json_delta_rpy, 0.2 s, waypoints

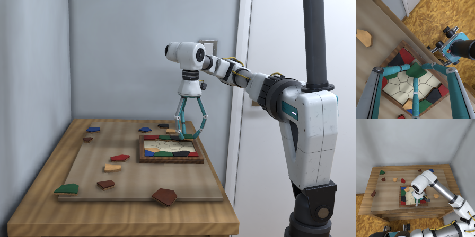R 351 -316 62, 1 0 -100, -23 97 0, 39, tips 0 -25 199, 23 14 199, -23 13 200. Base. Camera 550 1039 476, -12 -96 -25, -99 11 4

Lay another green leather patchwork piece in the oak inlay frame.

{"arm": {"position": {"x": -0.4, "y": -0.5, "z": -8.3}, "rotation": {"roll": 0.0, "pitch": 0.4, "yaw": -0.1}, "grip": 0.14, "thumb": {"thumb_x": 0.0, "thumb_y": 3.8, "thumb_z": -1.4}, "index": {"index_x": -5.6, "index_y": -2.2, "index_z": -1.1}, "middle": {"middle_x": 5.5, "middle_y": -3.0, "middle_z": -1.3}}, "base": {"forward": -0.1, "left": 0.0, "turn_left": 0.0}}
